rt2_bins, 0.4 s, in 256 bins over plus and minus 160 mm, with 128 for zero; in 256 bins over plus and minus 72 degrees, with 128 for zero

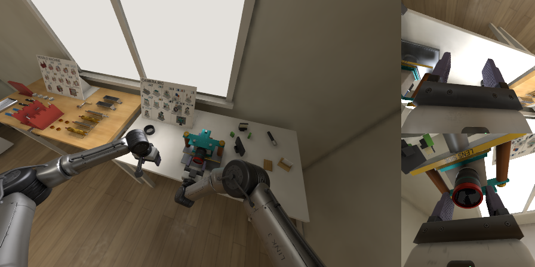R 524 76 135, 99 -14 0, 14 98 11, 66. L 480 299 170, 0 -1 -100, 1 100 -1, 66. Base. Camera 233 12 780, 59 9 -80, 16 -99 0

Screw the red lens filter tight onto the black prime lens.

0 128 128 128 38 139 122 75 128 128 128 128 128 128 77 128 128 128
